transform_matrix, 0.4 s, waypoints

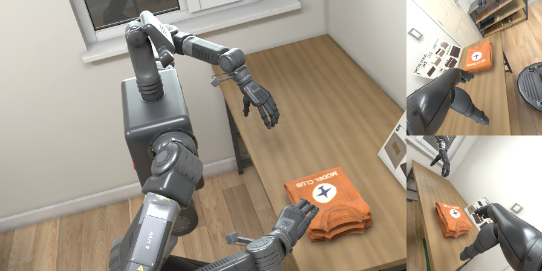R 270 -286 206, 36 40 -85, 57 63 53, 96, tips 15 -12 123, 21 106 124, 4 106 125, -13 107 122, -29 105 102. L 307 221 207, 1 0 -100, -50 87 -1, 96, tips 15 13 123, 21 -105 124, 4 -106 125, -12 -107 122, -28 -104 102. Base. Camera 57 -1112 1174, 3 81 -59, 97 -17 -19
right matrix: -0.741 0.567 0.359 0.270 0.672 0.626 0.396 -0.286 -0.001 0.535 -0.845 0.206; gripper: 0.096; thumb: 0.015 -0.012 0.123; index: 0.021 0.106 0.124; middle: 0.004 0.106 0.125; ring: -0.013 0.107 0.122; little: -0.029 0.105 0.102
left matrix: -0.869 -0.495 0.007 0.307 -0.495 0.869 -0.002 0.221 -0.005 -0.005 -1.000 0.207; gripper: 0.096; thumb: 0.015 0.013 0.123; index: 0.021 -0.105 0.124; middle: 0.004 -0.106 0.125; ring: -0.012 -0.107 0.122; little: -0.028 -0.104 0.102
base: 0.000 0.000 0.000

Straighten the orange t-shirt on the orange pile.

done
